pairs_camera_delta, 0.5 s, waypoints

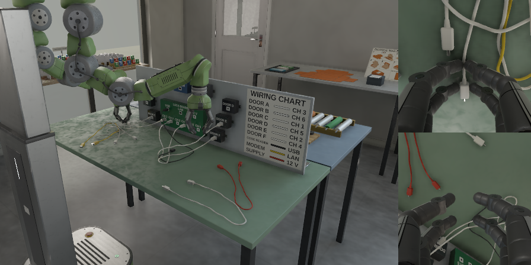R 0 -12 1313, 0 92 38, -100 3 -8, 24, tips 18 -20 147, 18 20 147, -18 20 147, -18 -20 146. L -448 -75 1925, 0 93 37, -92 14 -35, 0, tips 19 6 147, 18 -10 147, -18 -14 147, -18 15 147. Base. Camera 665, 0 -93 -37

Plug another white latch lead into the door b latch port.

R: position x=+0 y=+0 z=+0 thumb thumb_x=+0 thumb_y=-1 thumb_z=+0 index index_x=+0 index_y=+1 index_z=+0 middle middle_x=+0 middle_y=+0 middle_z=+0 ring ring_x=+0 ring_y=+0 ring_z=+0 | L: position x=+0 y=+2 z=+0 rotation rx=-0.2 ry=+0.0 rz=+0.0 thumb thumb_x=+0 thumb_y=-17 thumb_z=-8 index index_x=+0 index_y=+22 index_z=-10 middle middle_x=+0 middle_y=+18 middle_z=-8 ring ring_x=+0 ring_y=-19 ring_z=-9 | base forward=+0 left=+0 turn_left=+0.0
